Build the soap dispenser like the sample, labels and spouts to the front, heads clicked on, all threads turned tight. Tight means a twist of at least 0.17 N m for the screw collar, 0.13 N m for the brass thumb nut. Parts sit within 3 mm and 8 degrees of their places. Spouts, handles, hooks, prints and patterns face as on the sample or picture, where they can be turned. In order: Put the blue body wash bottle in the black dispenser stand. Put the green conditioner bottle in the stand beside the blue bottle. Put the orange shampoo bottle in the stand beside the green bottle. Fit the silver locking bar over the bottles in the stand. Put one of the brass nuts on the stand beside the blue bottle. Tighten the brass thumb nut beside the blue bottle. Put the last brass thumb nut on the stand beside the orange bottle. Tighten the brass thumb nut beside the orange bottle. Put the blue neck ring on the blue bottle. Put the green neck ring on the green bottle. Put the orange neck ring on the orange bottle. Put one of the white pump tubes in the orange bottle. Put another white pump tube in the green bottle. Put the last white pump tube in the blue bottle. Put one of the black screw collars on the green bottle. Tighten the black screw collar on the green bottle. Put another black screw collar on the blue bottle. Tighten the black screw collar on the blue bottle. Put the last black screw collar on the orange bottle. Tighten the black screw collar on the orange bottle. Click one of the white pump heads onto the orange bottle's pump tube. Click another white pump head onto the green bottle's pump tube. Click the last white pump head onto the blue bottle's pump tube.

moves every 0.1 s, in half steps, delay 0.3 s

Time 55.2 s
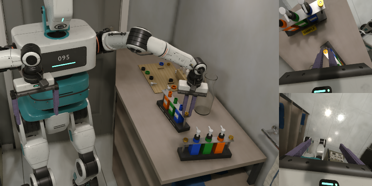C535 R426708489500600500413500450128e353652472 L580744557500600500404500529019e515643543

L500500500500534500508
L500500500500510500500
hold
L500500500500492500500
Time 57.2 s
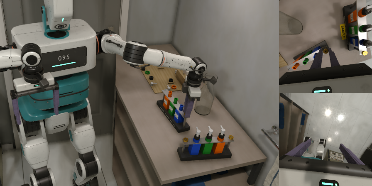C535 R426707489500600500413500450128e353651472 L580744557500600500528500404027e511657534

L500500500500390500500e499514496
L500500500500390500500
L500500500500392500500
L500502500500392500500
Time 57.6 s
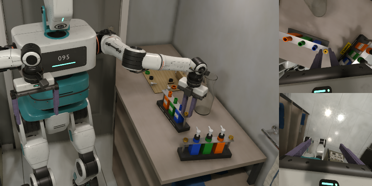C535 R426707489500600500413500450128e353651472 L580744557500600500594500467027e511661533

L500500500500390500500
L500500500500390500500e501508498
L500500500500392500500
L500500500500396500500
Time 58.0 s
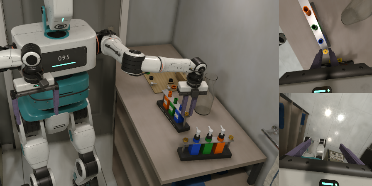C535 R426707489500600500413500450128e353651472 L580744557500600500592500538027e510665532

L500500500500414500500
L500500500500438500486
L500500500500468500500
L500500500499490502500
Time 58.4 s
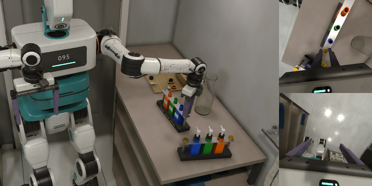C535 R426707489500600500413500450128e353651472 L580744557500600500536499593027e510667531

hold
L500500500500500500500
hold
hold
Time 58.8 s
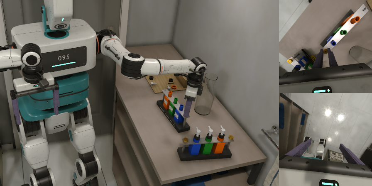C535 R426707489500600500413500450128e353651472 L580744557500600501527499596019e510668531

L500500500500500500490
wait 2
L500500500500548500500
L500500500500594500500
L500500500500608500500e503482505
L500500500500608500500
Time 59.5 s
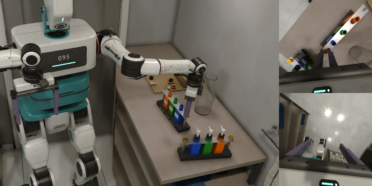C535 R426707489500600500413500450128e353651472 L580744557500600501541499591019e510667531

L500500500500608500500
L500500500499608502500
L500500500499610502500
L500500500500610500500
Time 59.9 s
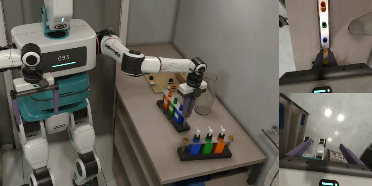C535 R426707489500600500413500450128e353652472 L580744557500600501598500522019e510664532

L500500500500608500500e506478508
L500500500499608502500
L500500500500610500500
L500500500500610500500
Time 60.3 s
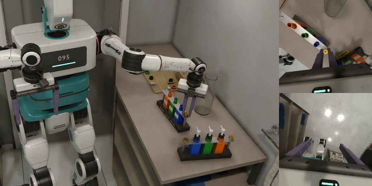C535 R426707489500600500413500450128e353651472 L580744557500600500587500451019e511661533

L500500500500608500500
L500500500500608500500
L500500500500610500500e506476513
L500500500500610500500
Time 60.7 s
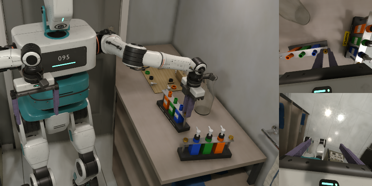C535 R426707489500600500413500450128e353651472 L580744557500600500511500401019e511657534

L500500500500608500500
L500500500500608500500
L500500500500610500500
L500500500500610500500
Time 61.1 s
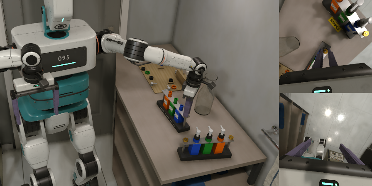C535 R426707489500600500413500450128e353652473 L580744557500600500434500425019e512652537

L500500500500608500500e510470520
L499500502500608500500
L499500502500610500500
L500500500500606500500
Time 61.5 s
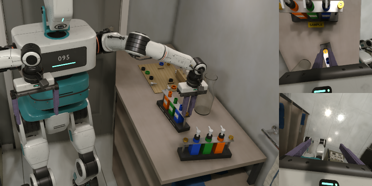C535 R426707489500600500413500450128e353651472 L580744557500600500400500499019e514646540

L500500500500586500500
L500500500500560500510
L500500500500532500508
hold
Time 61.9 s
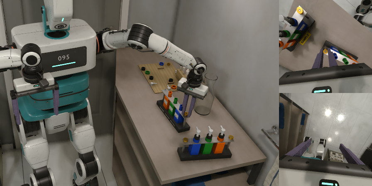C535 R426707489500600500413500450128e353651472 L580744557500600500421500561019e515641545

hold
hold
hold
L500500500500492500500
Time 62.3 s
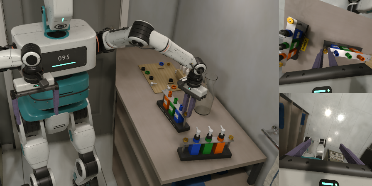C535 R426707489500600500413500450128e353651472 L580744557500600500430500572027e516640546

L500500500500454500500
L500500500500414500500
L500500500500398500500
L500500500500394500500
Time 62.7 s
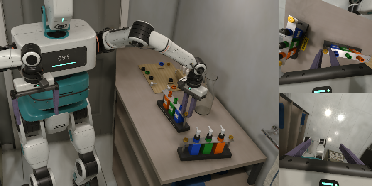C535 R426707489500600500413500450128e353651472 L580744557500600500415500552027e515641545

L500502500500394500500
L500502500500394500500
L500500500500394500500
L502500501500394500500
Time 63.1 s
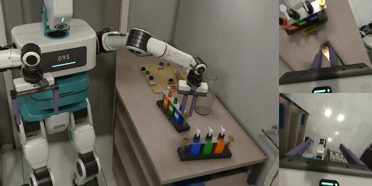C535 R426707489500600500413500450128e353651472 L580744557500600500403500474027e514647540

L500500500500394500500
L500500500500392500500
L500500500500392500500
L500500500502394501500e496516492
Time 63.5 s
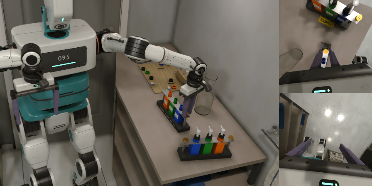C535 R426707489500600500413500450128e353651472 L580744557500600500444500417027e512653537

L500500500502394501500
L500500500501394498500
L500500500500394500500
L500500500500394500500
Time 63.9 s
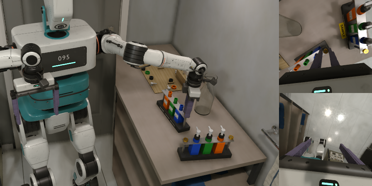C535 R426707489500600500413500450128e353652472 L580744557500600500523501403027e512657535

L500500500500394500500
L500500500500394500500
L500500500500392500500e501508498
L500502500500392500500
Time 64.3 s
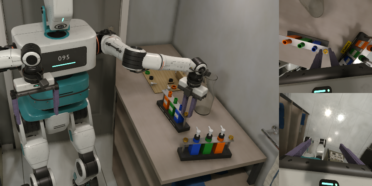C535 R426707489500600500413500450128e353652472 L580744557500600500591500459027e511662533

L500500500500394500500
L500500500500398500500
L500500500500416500500
L500500500500440500486
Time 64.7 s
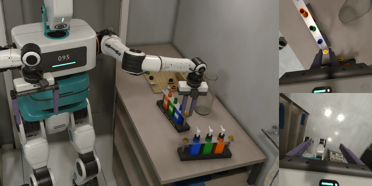C535 R426707489500600500413500450128e353652472 L580744557500600500596500529027e511664532

L500500500500468500500
hold
hold
hold
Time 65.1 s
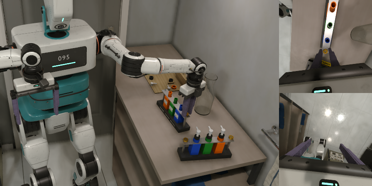C535 R426707489500600500413500450128e353652472 L580744557500600500571500570027e510666531

hold
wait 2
L500500500500546500490
L500500500500590500500
L500500500500604500500e503482505
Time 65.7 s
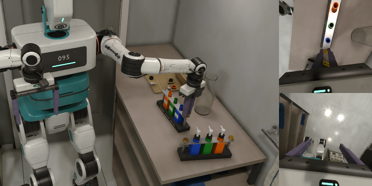C535 R426707489500600500413500450128e353652472 L580744557500600500575500566019e510666531

L500500500500606500500
L500500500500608500500
L500500500500608500500
L500500500500606500500
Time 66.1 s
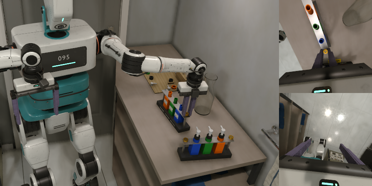C535 R426707489500600500413500450128e353651472 L580744557500600500600500503019e511663532

L500500500500606500500e502480507
L500500500500606500500
L500502500500606500500
L500502500500608500500
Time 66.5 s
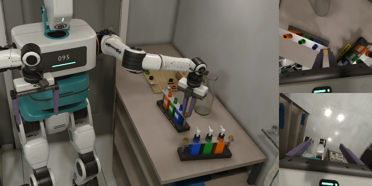C535 R426708489500600500413500450128e353652472 L580744557500600500570500429019e511660533

L500502500500608500500
L500502500500606500500e505476510
L500502500500606500500
L500502500500606500500
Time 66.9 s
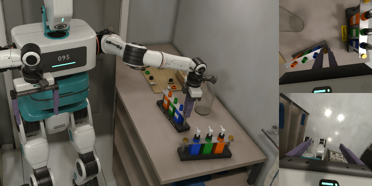C535 R426707489500600500413500450128e353652473 L580744557500600500495500400019e512656535

L500502500500606500500
L500502500500606500500
L499502502500606500500
L499502502500608500500
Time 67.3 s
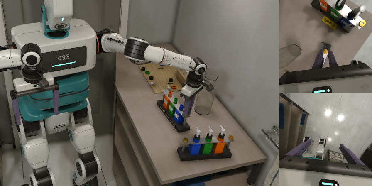C535 R426708489500600500413500450128e353651472 L580744557500600500424500435019e513651537

L500502500500608500500e509470522
L500502500500606500500
L500502500500602500500
L499502502500584500500
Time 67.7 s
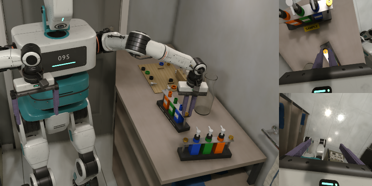C535 R426708489500600500413500450128e353651472 L580744557500600500401500512019e514645541

L500502500500560500510
L500502500499532502508
hold
L500502500500500500500
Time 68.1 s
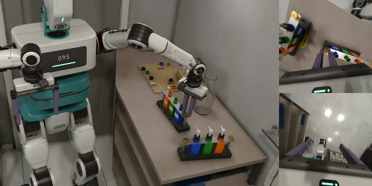C535 R426707489500600500413500450128e353651472 L580744557500600500427500569019e515641545

hold
hold
L500498500500492500500
L502498501500454500500
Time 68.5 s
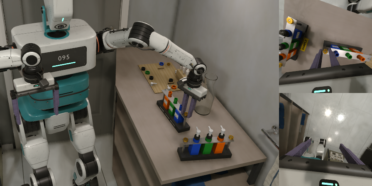C535 R426707489500600500413500450128e353651472 L580745557500600500430500572027e516640545

L502500501500412500500
L500500500500394500500
L500500500500392500500
L500500500500390500500
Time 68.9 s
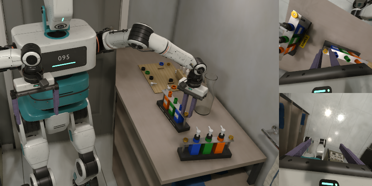C535 R426707489500600500413500450128e353651472 L581745557500600500410500543027e515643543

L500500500500390500500
L500500500500392500500
L500500500502392501500
L500500500502392501500
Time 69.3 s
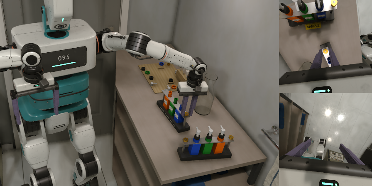C535 R426707489500600500413500450128e353651472 L581744557500600500408500462027e513649539

L500500500501392498500
L500502500501390498500
L500500500500390500500e498516493
L500500500500392500500
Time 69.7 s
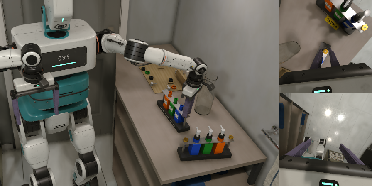C535 R426707489500600500413500450128e353651472 L581744557500600500466500406027e512655535

L500500500500392500500
L500500500500390500500
L500500500500390500500
L500502500500392500500
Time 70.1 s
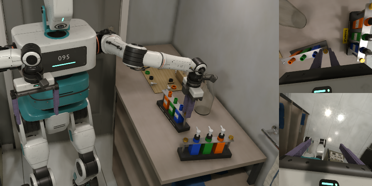C535 R426707489500600500413500450128e353651472 L580744557500600500556500417027e511659534

L500500500500392500500e499510497
L500500500502392501500
L500500500500390500500
L500500500500390500500
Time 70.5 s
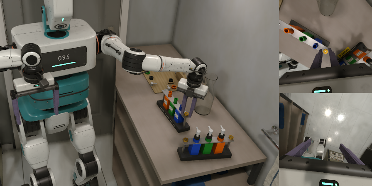C535 R426708489500600500413500450128e353652472 L580745557500600500599500487027e511663532

L500500500500392500500
L500500500500392500500
L500500500500394500500e499508497
L500500500500414500500
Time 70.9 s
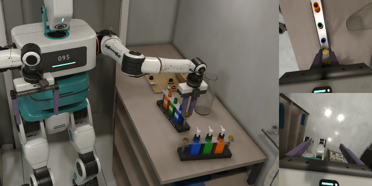C535 R426707489500600500413500450128e353652473 L581744557500600500583500556027e510666531

L500500500500440500486
L500500500500468500500
L500500500500490500500
hold
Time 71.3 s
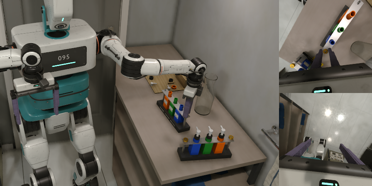C535 R426707489500600500413500450128e353651472 L580744557500600500531500595027e510668531

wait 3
L500502500500500500490
hold
hold
L500502500500546500500
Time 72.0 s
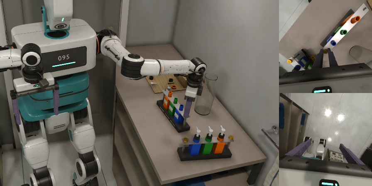C535 R426707489500600500413500450128e353651472 L580744557500600500527500596020e510668531

L500502500500592500500
L500502500500608500500e504482506
L500502500500608500500
L500502500500608500500
L500502500500610500500
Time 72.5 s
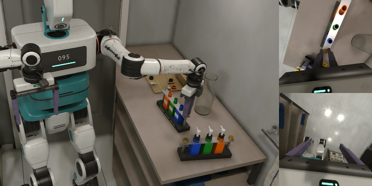C535 R426708489500600500413500450128e353652472 L580744557500600500574500567020e510666531

L500502500500610500500
L500502500500608500500
L500502500500608500500
L500502500500610500500e506478508
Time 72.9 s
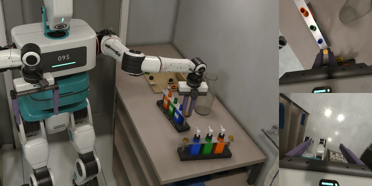C535 R426707489500600500413500450128e353652473 L580744557500600500598500480020e511663532

L500502500500610500500
L500502500500610500500
L500502500500608500500
L500502500500608500500
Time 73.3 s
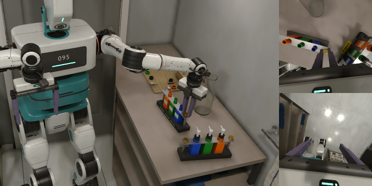C535 R426707489500600500413500450128e353651472 L580744557500600500559500420020e511659533

L500502500500610500500
L500502500500610500500e505478510
L500502500500608500500
L500502500500608500500
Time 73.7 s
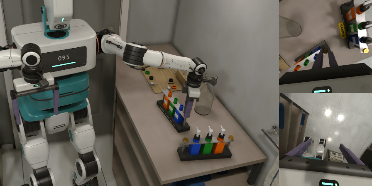C535 R426707489500600500413500450128e353651472 L580745557500600500480500402020e512656535

L500502500500610500500
L500502500500610500500
L500502500500608500500e506470519
L500502500500608500500
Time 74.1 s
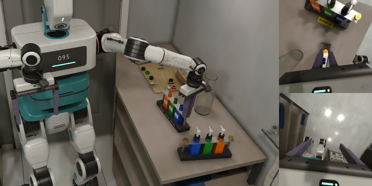C535 R426707489500600500413500450128e353651472 L580745557500600500409500459020e513651537

L500502500500610500500
L500502500500606500500
L500502500500586500500
L500502500500560500510
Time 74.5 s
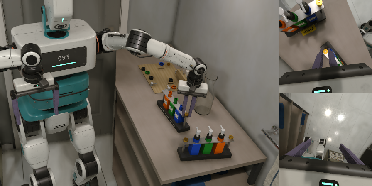C535 R426707489500600500413500450128e353652472 L580745557500600500405500531020e514645542

L500502500500532500507
hold
hold
L502500501500492500500
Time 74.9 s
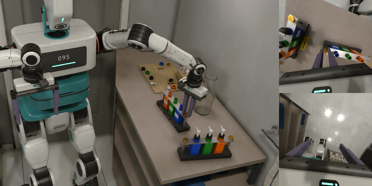C535 R426707489500600500413500450128e353651472 L580745557500600500430500572022e515641545

L501500503500454500500
L500500500500414500500
L501500498500396500500
L501498498500394500500
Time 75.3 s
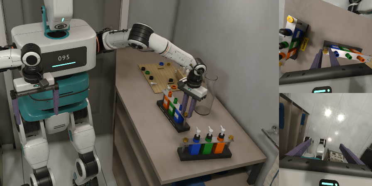C535 R426707489500600500413500450128e353651472 L580745557500600500415500553027e515642544

L500500500500394500500
L500500500501394498500
L500500500501392498500
L500500500500392500500
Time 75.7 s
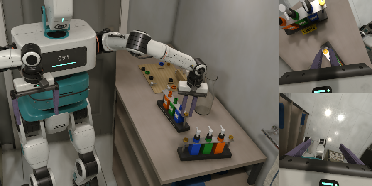C535 R426707489500600500413500450128e353651472 L580745557500600500401500484027e514649539

L500502500500394500500
L500500500500394500500
L500500500500394500500
L500500500500394500500
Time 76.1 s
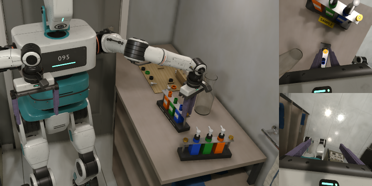C535 R426707489500600500413500450128e353651472 L580745557500600500453500412027e512654536

L500500500500394500500e497512495
L500500500500394500500
L500500500500394500500
L500500500500394500500
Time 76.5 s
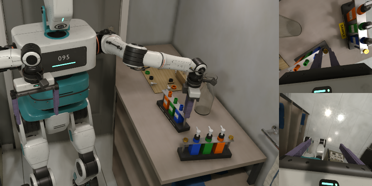C535 R426707489500600500413500450128e353652472 L580745557500600500522500403027e512658534

L500500500502392501500
L500500500502392501500
L500502500500394500500e501508498
L500500500500394500500
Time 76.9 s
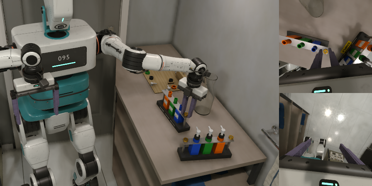C535 R426707489500600500413500450128e353652472 L580745557500600500591501459027e511662533

L500500500500394500500
L500500500500398500500
L500500500500416500500
L500500500500440500486
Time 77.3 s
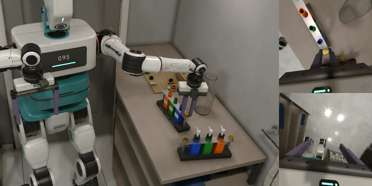C535 R426707489500600500413500450128e353651472 L580745557500600500592500538027e511665532

L500502500500468500500
hold
hold
hold
